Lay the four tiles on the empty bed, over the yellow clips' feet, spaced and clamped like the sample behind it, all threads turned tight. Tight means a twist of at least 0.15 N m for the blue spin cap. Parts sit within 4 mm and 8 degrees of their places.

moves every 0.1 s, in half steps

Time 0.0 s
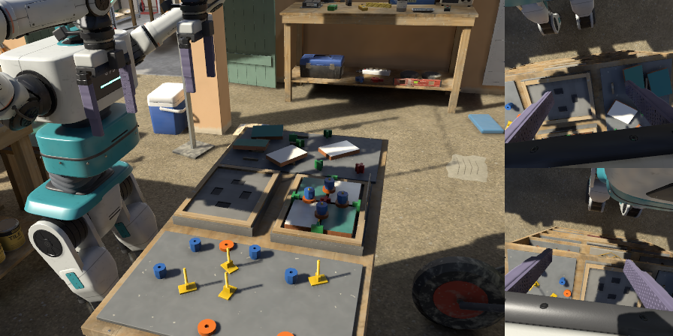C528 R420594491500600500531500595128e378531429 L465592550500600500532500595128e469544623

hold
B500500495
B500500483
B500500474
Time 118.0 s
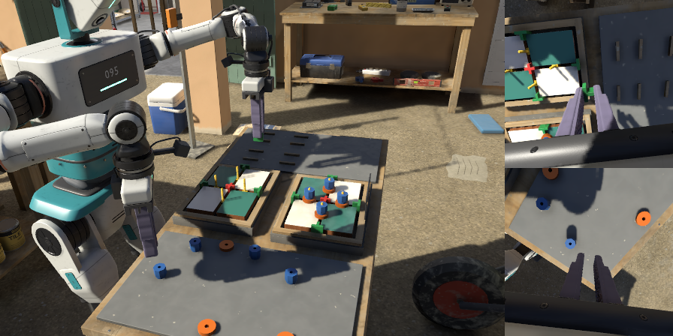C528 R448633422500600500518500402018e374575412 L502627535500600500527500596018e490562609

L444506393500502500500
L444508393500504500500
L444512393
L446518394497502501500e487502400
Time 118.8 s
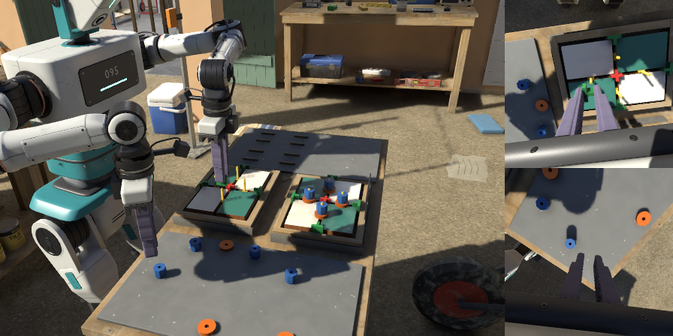C528 R448633422500600500518500402018e374575412 L477636489499600501531499595018e485565563

L472558442498502499500
L486552469e487524471
L495540488e495512493
L499520497e500504500
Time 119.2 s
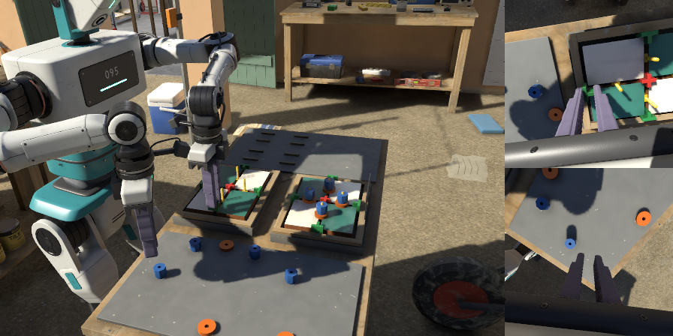C528 R448633422500600500518500402018e374576412 L473647481499600500532500595018e481571555

Le502506501
hold
hold
hold
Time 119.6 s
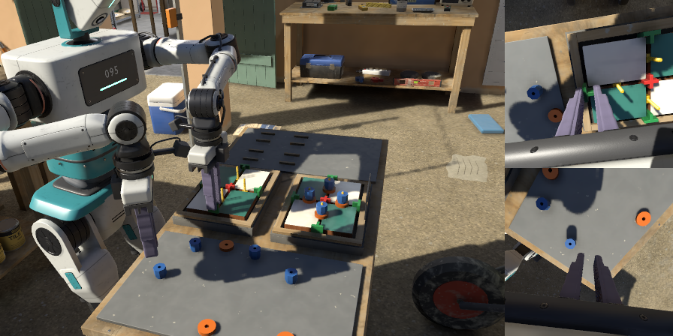C528 R448633422500600500518500402018e374575412 L473648481499600500532500595018e481572555

L500502500
L502504501
L502506501
L500506500
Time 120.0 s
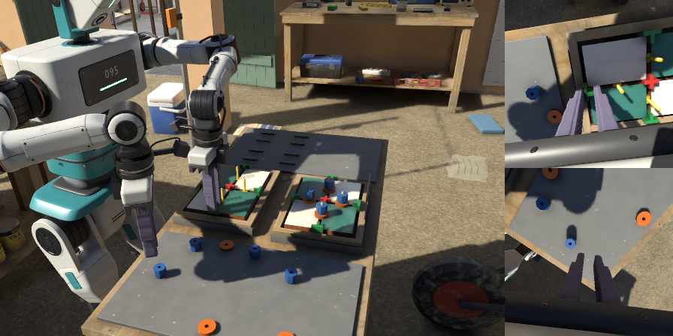C528 R448633422500600500518500402018e374575412 L473648481499600500532500595018e481572555

L499506502
L501506503
L502508504
L502510501
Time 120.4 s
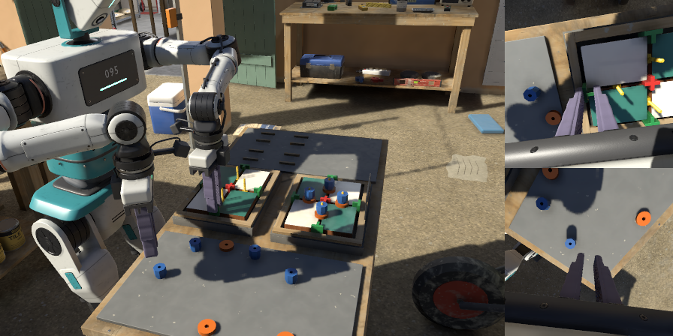C528 R448633422500600500518500402018e374575412 L473650482499600500532500595018e481573556

L500510500
L500510500
L500508500
hold
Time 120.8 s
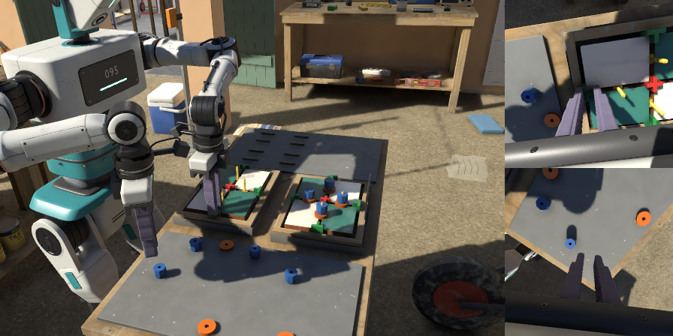C528 R448633422500600500518500402018e374575412 L474652482500600500532500595018e481574555

hold
L500502500499500502511
hold
hold
hold
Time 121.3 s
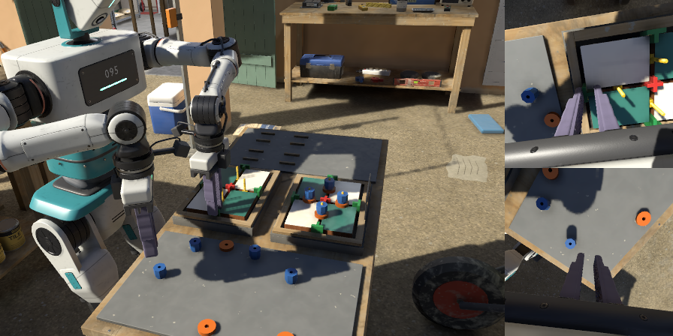C528 R448633422500600500518500402018e374575412 L474652482499600500532501595029e482574556

hold
hold
L500490500
L501466503
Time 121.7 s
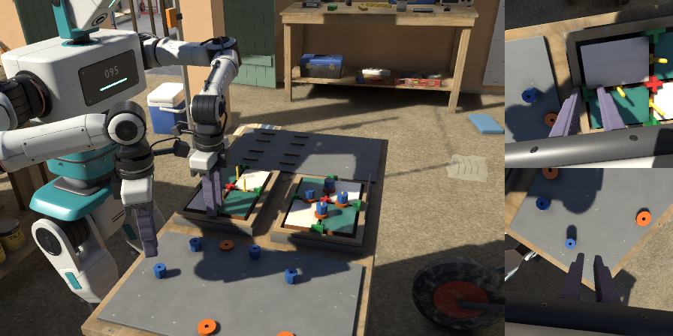C528 R448633422500600500518500402018e374575412 L473652482499600500532501595029e482574556

L504442514498504499500
L514430543501510498500e518456545
L521428575501514498500e528454572
L528438598500518500500e533462598
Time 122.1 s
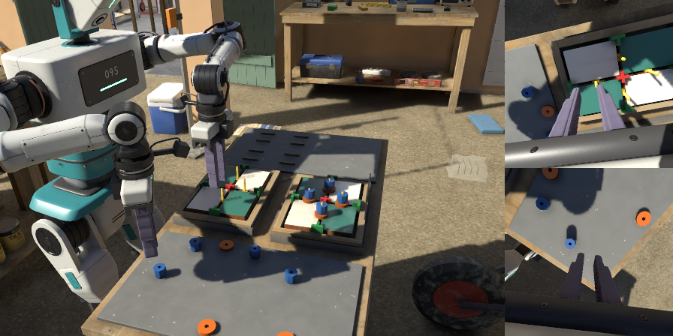C528 R448633422500600500518500402018e374575412 L477636493500600499539501592029e485566565

L534454612502522501500e530474610
L534466620502524501500e524484618
L535472622502524501500e515492620
L535478622502524501500e506502620
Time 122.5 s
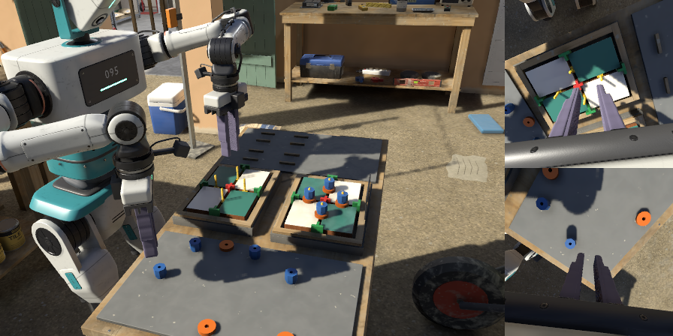C528 R448633422500600500518500402018e374575412 L485628519500600499555501584029e491561591

L537484623502524501500e496504618
L536490625502524501500e486508619
L536492625502524501500e476512616
L536494625503524499500
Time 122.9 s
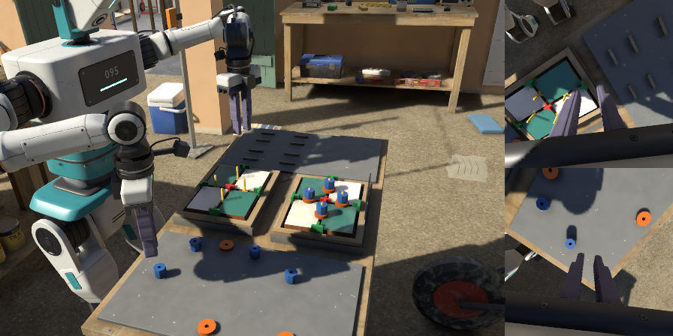C528 R448633422500600500518500402018e374575412 L491626543500600499567501574029e488563618

L537498623503524499500
L538502624503524499500
L537506626503524502500
L537510623502524501500
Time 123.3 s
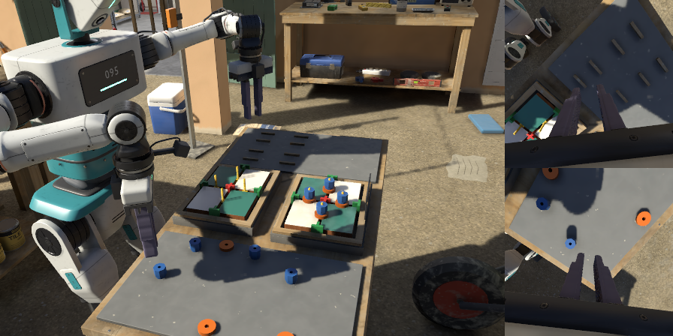C528 R448633422500600500518500402018e374575412 L500626573499600499581501558029e477569641

L535514618503524499500
L531520609503522499500
L526524590503518499500
L517526558501512498500
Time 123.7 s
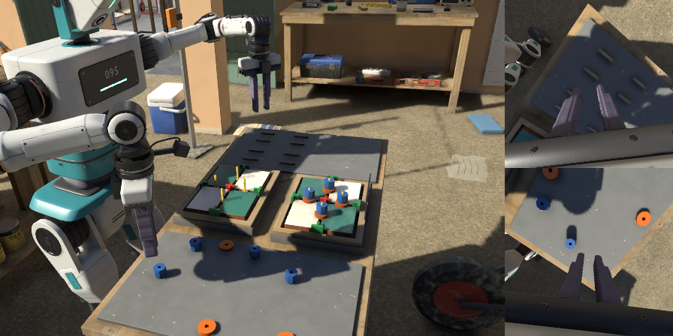C528 R448633422500600500518500402018e374575412 L507631595500600499589500546029e465575655

L510524531
L505514512
hold
hold
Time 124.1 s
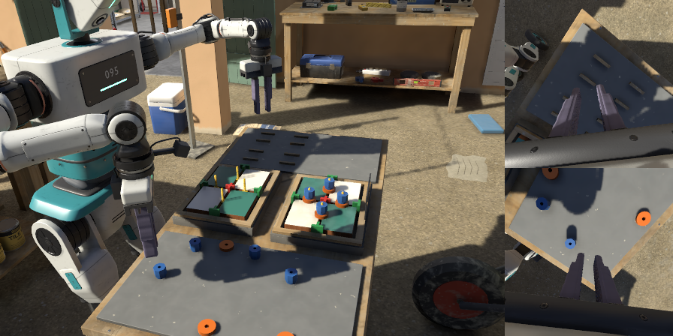C528 R448633422500600500518500402018e374575412 L507633597500600500589500545029e463576657

hold
L500500500 B500500506
B500500519
R502500501 B500500535
